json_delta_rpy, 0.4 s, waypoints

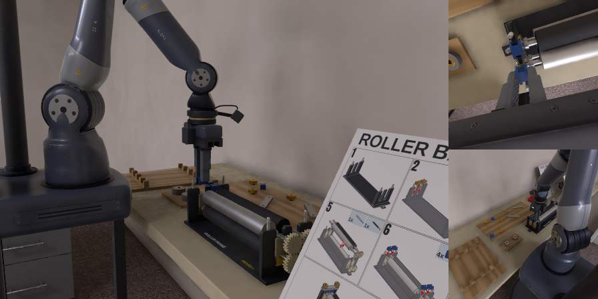R 311 -152 117, 0 0 -100, 0 -100 0, 16. Base. Camera -94 -979 337, 48 86 -17, 87 -49 0

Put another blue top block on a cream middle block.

{"arm": {"position": {"x": 0.8, "y": -0.5, "z": -9.1}, "rotation": {"roll": 0.4, "pitch": 0.3, "yaw": -0.3}, "grip": 0.08}, "base": {"forward": 0.0, "left": 0.1, "turn_left": 0.0}}
